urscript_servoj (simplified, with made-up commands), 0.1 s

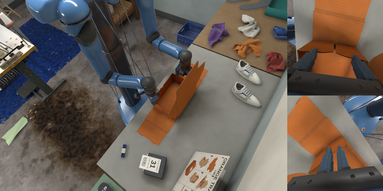R joints -12 -8 120 1 -111 -49, 367 -149 962, 1 2 -100, -88 47 0, 16. L joints -14 -1 107 0 -106 -74, 418 132 931, 0 0 -100, 100 4 0, 94. Torso joints 800. Base. Camera 805 -537 2030, -42 31 -85, 77 62 -15
right: servoj([-0.2155, -0.1459, 2.1006, 0.0192, -1.9440, -0.8632])
right: rq_move(213)
left: servoj([-0.2412, -0.0096, 1.8637, -0.0008, -1.8562, -1.2860])
left: rq_move(0)
set_torso([0.800])
set_base([0.000, 0.000, 0.0000])

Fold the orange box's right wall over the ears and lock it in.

right: servoj([-0.1000, -0.1178, 2.0708, 0.0046, -1.9531, -0.8356])
left: servoj([-0.2414, -0.0113, 1.8507, 0.0003, -1.8417, -1.2851])
